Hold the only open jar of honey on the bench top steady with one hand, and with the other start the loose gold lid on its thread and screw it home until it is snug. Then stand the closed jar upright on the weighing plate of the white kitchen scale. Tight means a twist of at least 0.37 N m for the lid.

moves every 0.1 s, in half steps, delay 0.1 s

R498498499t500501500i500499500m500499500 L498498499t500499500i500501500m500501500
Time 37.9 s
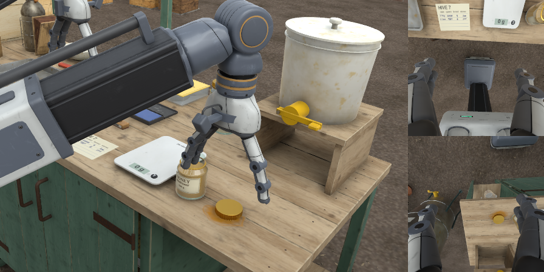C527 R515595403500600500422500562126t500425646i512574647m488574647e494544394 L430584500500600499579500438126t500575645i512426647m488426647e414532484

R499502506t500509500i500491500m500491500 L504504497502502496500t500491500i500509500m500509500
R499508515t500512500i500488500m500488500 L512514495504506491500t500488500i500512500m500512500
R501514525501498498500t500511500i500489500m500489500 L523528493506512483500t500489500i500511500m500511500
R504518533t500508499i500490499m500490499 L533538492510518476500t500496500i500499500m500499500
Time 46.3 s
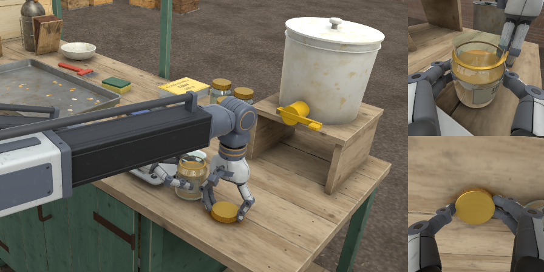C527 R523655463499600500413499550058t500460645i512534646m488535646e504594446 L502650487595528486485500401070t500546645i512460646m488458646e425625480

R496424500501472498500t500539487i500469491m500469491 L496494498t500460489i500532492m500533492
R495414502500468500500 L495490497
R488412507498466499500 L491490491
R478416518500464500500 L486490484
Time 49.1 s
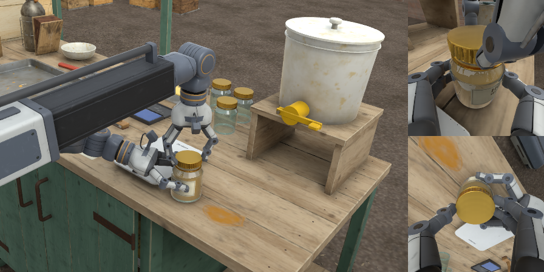C527 R500634482499600503402500479057t500461645i512534646m488535646e484575461 L499650484595528486485500401069t500545645i512460646m488458646e423625477

R498504499
R498496499
hold
hold
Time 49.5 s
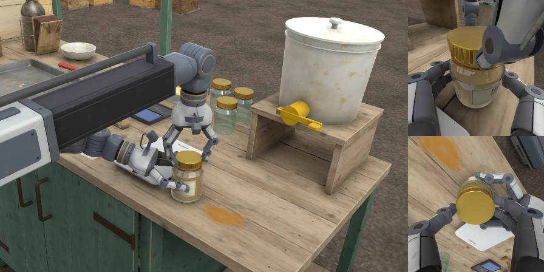C527 R500634482499600503402500479057t500461645i512534646m488535646e484575461 L499650484595528486485500401069t500545645i512459646m488458646e423625477

hold
hold
hold
R498498499500504500500
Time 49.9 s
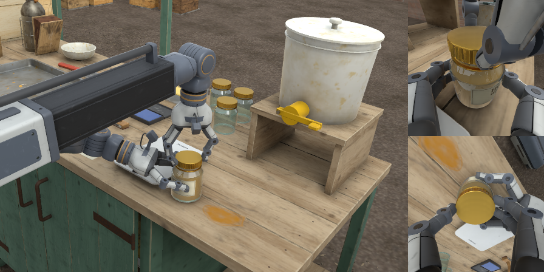C527 R500634482499600503402500479057t500461645i512534646m488535646e484575461 L499650484595528486485500401069t500545645i512459646m488458646e423625477

R498498499500528500500
R498500499500556500500
R498502499501582498500
R498500499499598497500
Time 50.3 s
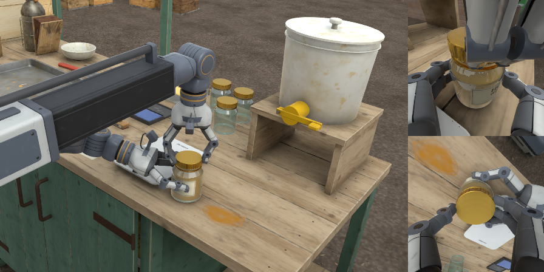C527 R500634482500600503400500506057t500461645i512534646m488535646e484575461 L499650483595528486485500401069t500545645i512459646m488458646e423625477

R497500501498608499500
R500500500500610500500
R500500500500610500500
R500500500500610500500
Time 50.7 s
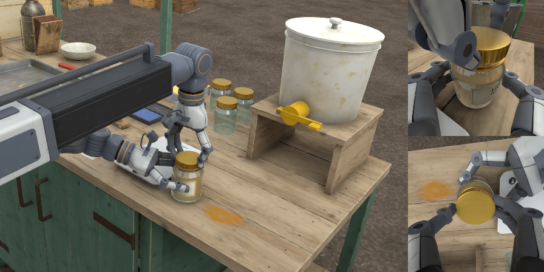C527 R499634482502600502431500573057t500461645i512534646m488535646e483575461 L499650483595528486485500401069t500545645i512460646m488458646e423625477

R503502499498610499500 L497494501
R503502499499610497500
R504502497499610497500
R502502496500610500500 L497496501
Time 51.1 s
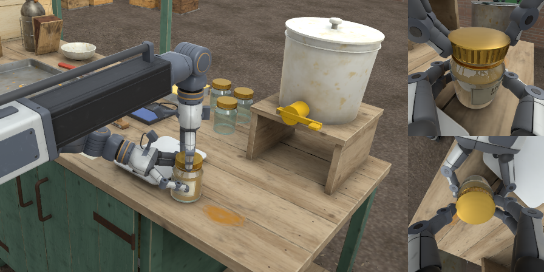C527 R500634483503600500503500600057t500461645i512534646m488535646e482575463 L499650483595528486485500401069t500545645i512460646m488458646e423625477

R502500496500610500500
R503500495500610500500
R503500495497608501500
R501502494499610502500
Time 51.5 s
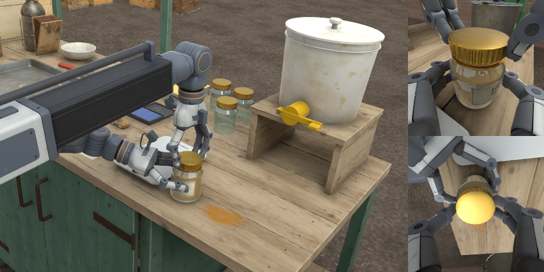C527 R500634483502600498572500569057t500461645i512534646m488535646e483575464 L499650483595528486485500401069t500545645i512460646m488458646e423625477

R501502494500610500500t500538488i500469490m500468491
R502500492500610500500
R502500492498610499500
R500500491498610499500
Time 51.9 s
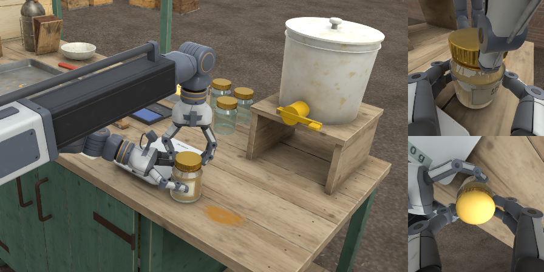C527 R500634483500600498600500498057t500461645i512534646m488535646e485575465 L499650483595528486485501401069t500545645i512460646m488458646e423625477

R499500493500610500500
R499500493500610500500
R497500492500606500500
R497500492499584502500
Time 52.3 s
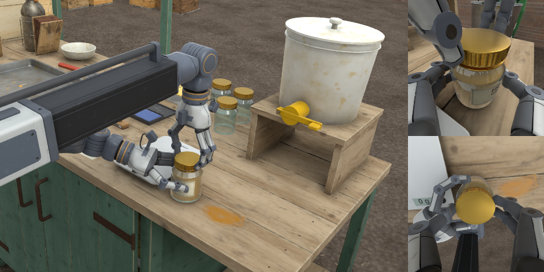C527 R500634482498600498570500428057t500460645i512534646m488535646e486576464 L499650483595528486485501401069t500545645i512460646m488458646e423625477

R496502494499560502500
R498502495500542500500
R496500494500534500500
R496500494500526500500
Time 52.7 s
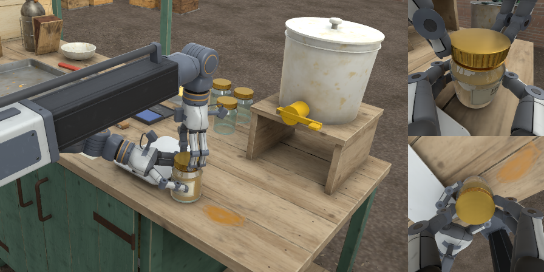C527 R500634482498600499536500407057t500460645i512534646m488535646e486576463 L499650483595528485484501401068t500545645i512460646m488458646e423625477

R497502496500518500500
R498496499500496500500 L498496499500500500500
hold
hold
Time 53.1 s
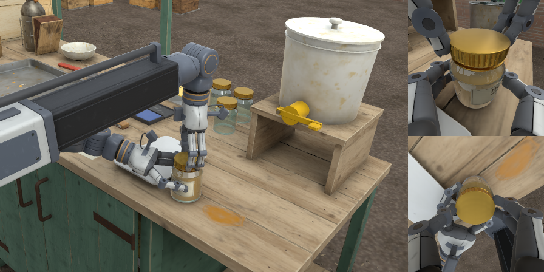C527 R500634482497600499532500405057t500460645i512534646m488535646e486576463 L499650483595528484483501402068t500545645i512460646m488458646e423625478

hold
hold
Rt500528493i500478494m500478495
Rt500508499i500493499m500493499
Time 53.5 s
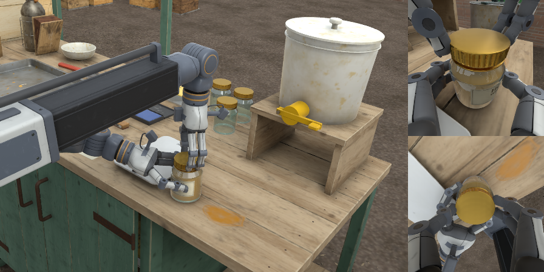C527 R500634482497600499532500405057t500460645i512534646m488535646e486576463 L499650483595528485484501401068t500544645i512460646m488458646e423625478

Rt500499500i500501500m500501500
R498494499t500498500i500502500m500502500
Rt500498500i500503500m500503500
R498492499t500497500i500505500m500505500
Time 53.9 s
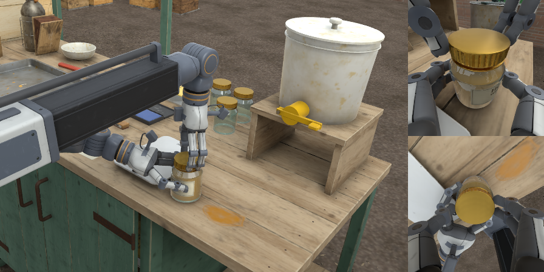C527 R500634482497600499532500405062t500457645i512536646m488537646e486575463 L499650483595528485484501401068t500544645i512460646m488458646e423625478

R499480497t500488500i500517500m500515500
R499464497t500484500i500520500m500518500 L498492499
R502442492t500489500i500515500m500514500 L496482498
R504426482 L497468501
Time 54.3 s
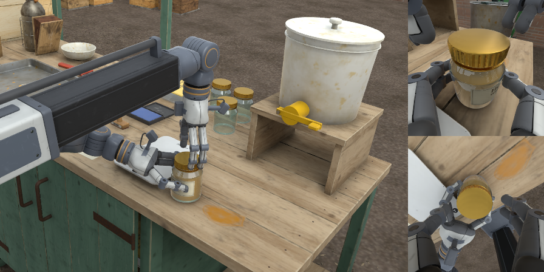C527 R500629482497600499532500405090t500445645i512552647m488552647e486572463 L499650483595528484484501401068t500544645i512460646m488458646e423625478

R510422465 L491456514
R515428456 L484452532
R516446459 L473464560
R512466466 L464482583
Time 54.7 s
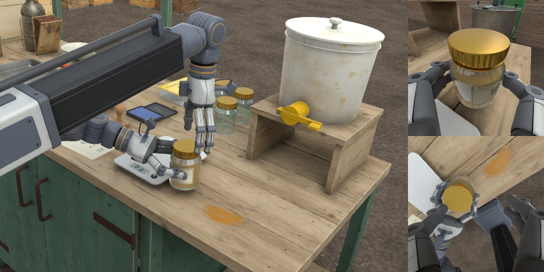C527 R503615475497600499532500405095t500443645i512556647m488556647e488560458 L497642488595528484484501401068t500545645i512460646m488458646e421619480

R505482480 L459492598
L456494599
L459494593
L463496586
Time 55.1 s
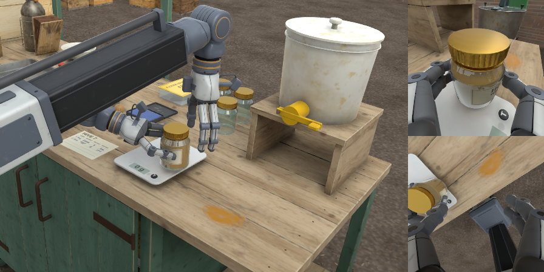C527 R504612472497600499532500405095t500443645i512556647m488556647e489556454 L489641508595528484483501401068t500544645i512460646m488458646e416618497

L469500572
L476506555
L485512531
L491514514
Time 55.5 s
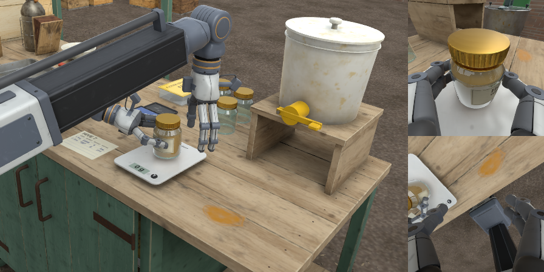C527 R504612472497600499532500405095t500443645i512556647m488556647e489556454 L483643522595528484483501401068t500544645i512460646m488458646e411619511

L496510503
L498504499
hold
hold
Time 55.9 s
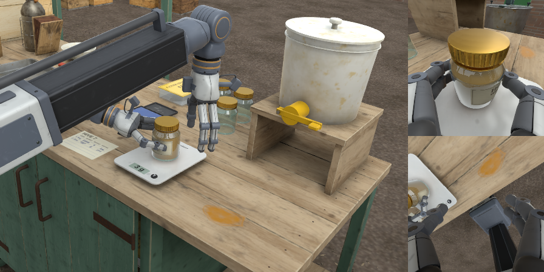C527 R504612472497600499532500405095t500443645i512556647m488556647e489556454 L483646523595527484484501401068t500544645i512460646m488458646e411622513

L496498498t500470494i500525495m500526495
Lt500489499i500509499m500509499
Lt500501500i500499500m500499500
Lt500502500i500498500m500498500
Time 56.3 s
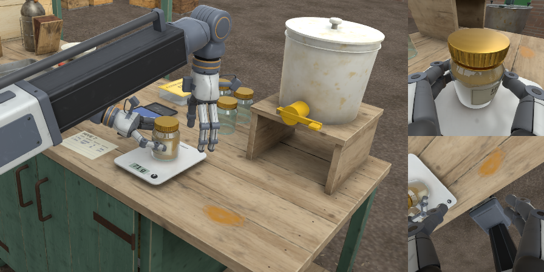C527 R504612472497600499532500405095t500443645i512556647m488556647e489556454 L483646523595527484484501401070t500545645i512459646m488457646e411622513

L496498498t500503500i500498500m500498500
L496496500t500504500i500497500m500497500
L491494500t500511500i500487500m500488500
L484492501t500516501i500479500m500480500
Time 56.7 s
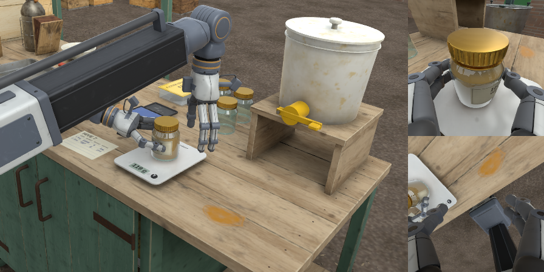C527 R504612472497600499532500405095t500443645i512556647m488556647e489556454 L482646523595528484484501401078t500549645i512455646m488454646e410622513

L470488503t500515501i500482500m500483500
L455482505t500509500i500490500m500491500
L441472507
L434464508
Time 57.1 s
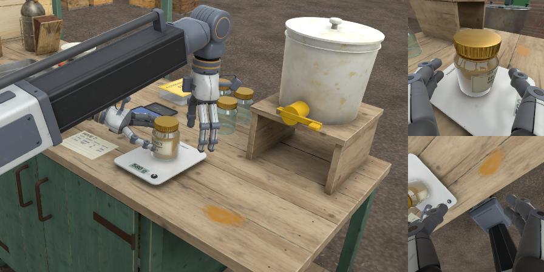C527 R504612472497600499532500405095t500443645i512556647m488556647e489556454 L475643524595527485484501401112t500565646i512436647m488436647e405620513

L436460509
L446460507
L459464507
L470472503
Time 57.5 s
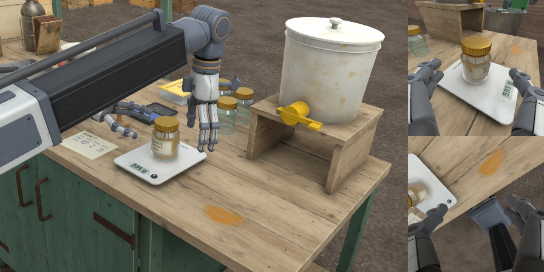C527 R504612472497600499532500405095t500443645i512556647m488556647e489556454 L463635526595527485484501401112t500565645i512436647m488436647e394614514

L484484501
hold
hold
hold
